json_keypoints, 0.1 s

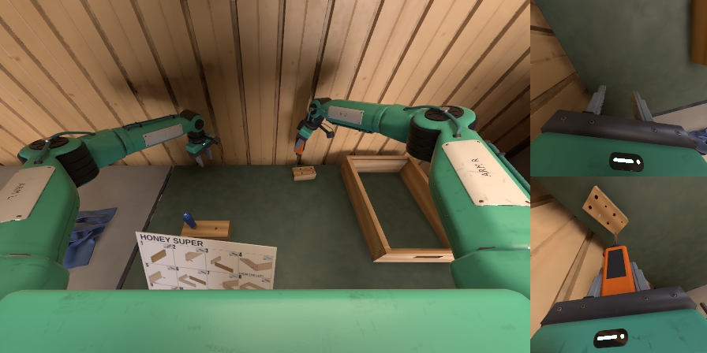R 798 -163 1022, 14 24 -96, -86 52 0, 42. L 726 277 984, -1 1 -100, -86 50 1, 48. Base. Head 0 50. Camera 136 0 1578, 64 0 -77, 0 -100 0
{"right": {"points": [781.3, -192.2, 1137.3, 824.7, -179.1, 1022.0, 771.8, -147.2, 1022.2]}, "left": {"points": [726.4, 276.2, 1104.1, 696.2, 294.0, 984.5, 754.9, 259.9, 983.8]}, "base": [0.0, 0.0, 0.000], "head": [-0.001, 0.873]}

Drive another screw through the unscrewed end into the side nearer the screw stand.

{"right": {"points": [780.8, -193.0, 1130.1, 820.0, -177.5, 1014.8, 775.6, -150.5, 1015.0]}, "left": {"points": [726.2, 276.2, 1104.3, 696.0, 294.1, 984.6, 754.7, 260.0, 983.9]}, "base": [0.1, 0.0, 0.000]}
